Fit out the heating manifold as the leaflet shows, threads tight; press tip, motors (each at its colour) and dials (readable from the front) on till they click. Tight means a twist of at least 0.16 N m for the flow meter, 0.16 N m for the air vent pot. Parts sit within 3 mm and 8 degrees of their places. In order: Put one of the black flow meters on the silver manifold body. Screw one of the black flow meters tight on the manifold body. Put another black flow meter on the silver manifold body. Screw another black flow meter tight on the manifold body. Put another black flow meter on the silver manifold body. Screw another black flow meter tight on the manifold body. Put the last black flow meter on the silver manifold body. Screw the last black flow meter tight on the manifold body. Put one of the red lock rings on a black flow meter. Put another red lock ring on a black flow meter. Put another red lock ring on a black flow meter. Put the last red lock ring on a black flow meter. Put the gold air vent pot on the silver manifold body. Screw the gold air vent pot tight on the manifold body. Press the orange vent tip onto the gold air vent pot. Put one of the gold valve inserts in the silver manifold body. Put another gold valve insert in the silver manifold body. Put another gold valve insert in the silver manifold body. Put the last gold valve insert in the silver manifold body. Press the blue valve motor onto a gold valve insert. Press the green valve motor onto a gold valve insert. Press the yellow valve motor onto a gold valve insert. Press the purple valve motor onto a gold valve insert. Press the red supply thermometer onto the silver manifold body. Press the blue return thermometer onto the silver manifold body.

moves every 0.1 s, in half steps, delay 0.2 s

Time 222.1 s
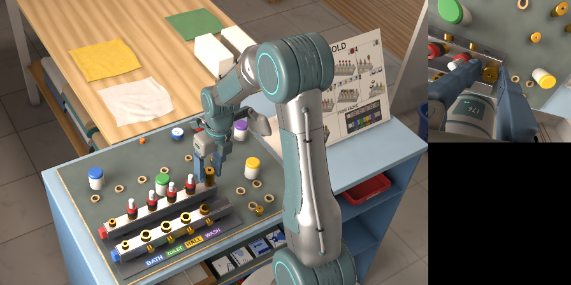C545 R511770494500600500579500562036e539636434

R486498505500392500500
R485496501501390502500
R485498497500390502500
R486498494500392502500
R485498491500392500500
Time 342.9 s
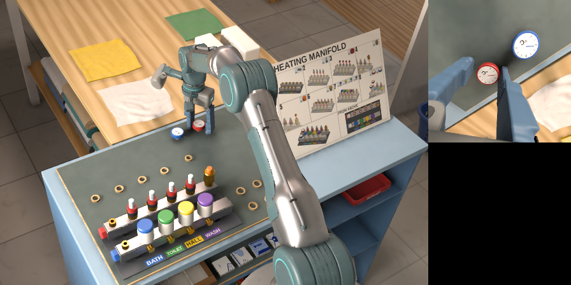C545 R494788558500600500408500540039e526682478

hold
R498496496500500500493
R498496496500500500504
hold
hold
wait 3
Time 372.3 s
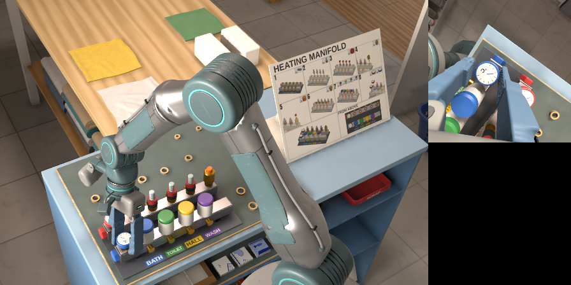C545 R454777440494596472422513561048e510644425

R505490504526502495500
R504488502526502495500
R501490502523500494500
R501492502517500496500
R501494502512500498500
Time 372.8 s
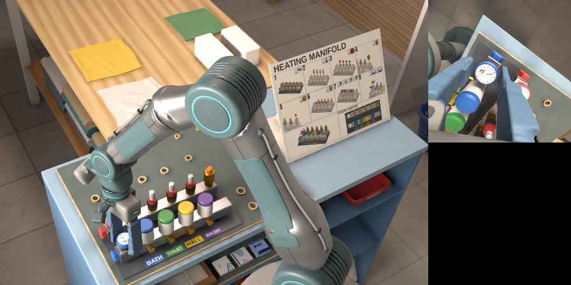C545 R453775441498600493424503564050e511640416

R503496500
hold
hold
hold
R506496498500500500496
R507496496
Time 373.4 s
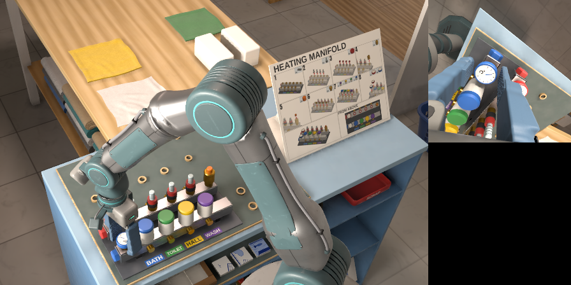C545 R453775442500600500423500564050e512640415

R507496496
R506498498
hold
hold
R503498497500502500486
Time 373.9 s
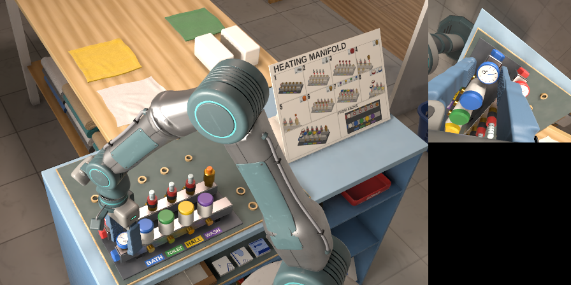C545 R454774441500600500423500564046e512639414

hold
R503496500500500500500
hold
R501496502500498500500
R502496499500486500493
R500496497500472500504
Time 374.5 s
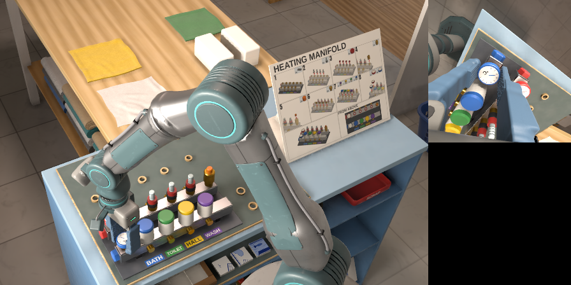C545 R454775441500600500424500565038e512639414

R501496494501466502500
R501496494501468502500
R501496497500480500500
hold
hold
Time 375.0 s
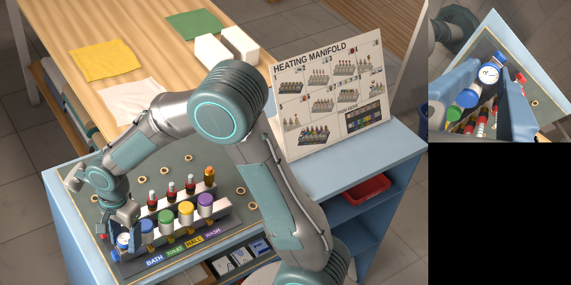C545 R454774440500600501410499544038e512639414

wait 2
R504500498
R504504498
R504508498
R504512498
R504512498
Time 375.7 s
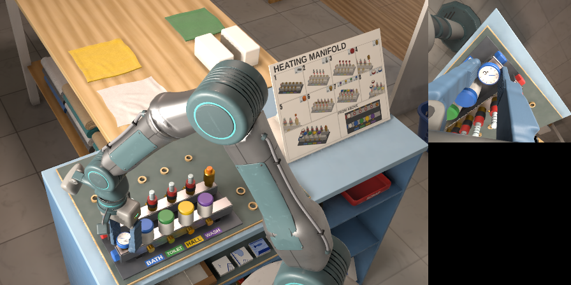C545 R454775440500600500410500544038e511640414

R504514498
R504514498
hold
R504506498
R504502498
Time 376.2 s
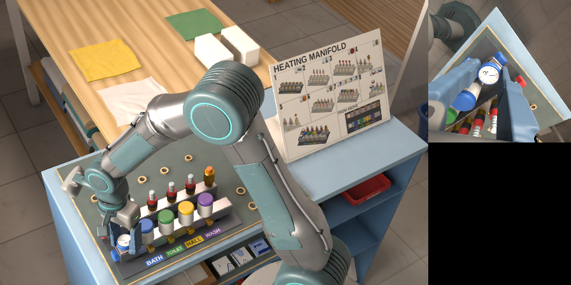C545 R454776440501600500410501543038e510640414

R504500498
hold
hold
R504500498500500500514
R504500498500500500509
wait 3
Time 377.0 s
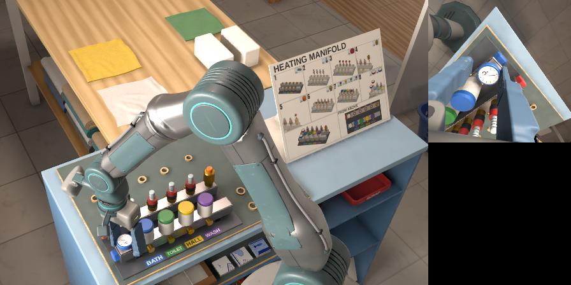C545 R453777440500600500410500543052e510640414

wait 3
R502496499
R500492500
R498476501
R500454500
R503428501
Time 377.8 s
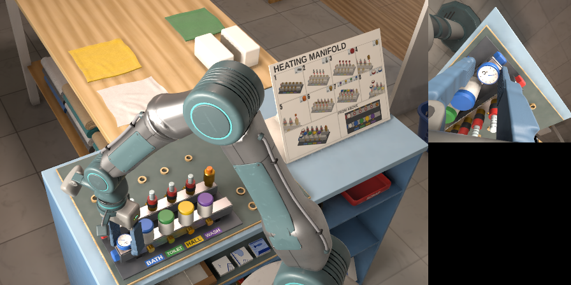C545 R453776440500600500410500543047e510640414

R504408503500500500540
R504398513500500500540
R506396526500500500540
R505396529500500500522
R505400524
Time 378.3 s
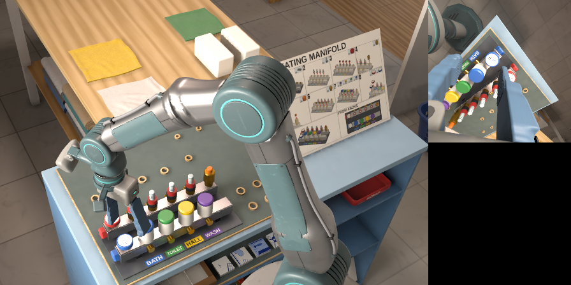C545 R453751443500600500410500543087e525633409

R504416513
R504438505
R503468501
hold
hold
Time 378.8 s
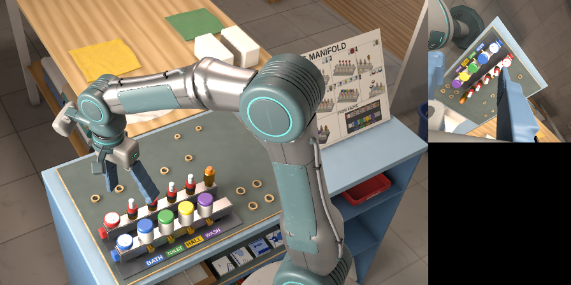C545 R454732446500600500410500543090e532630406

hold
R504498498
hold
hold
hold
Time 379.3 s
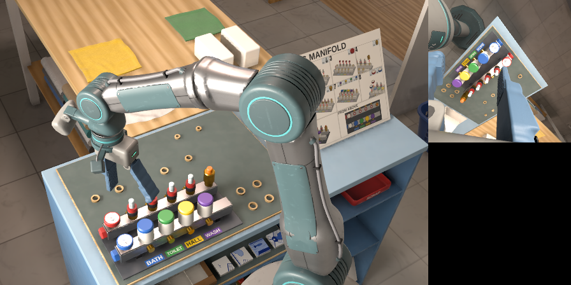C545 R454732446500600500410500543090e532630406

hold
hold
hold
hold
hold
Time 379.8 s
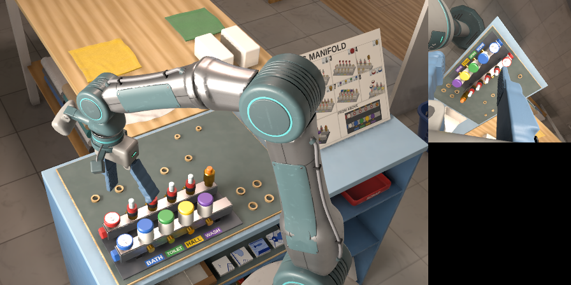C545 R454732446500600500410500543090e532630406

done
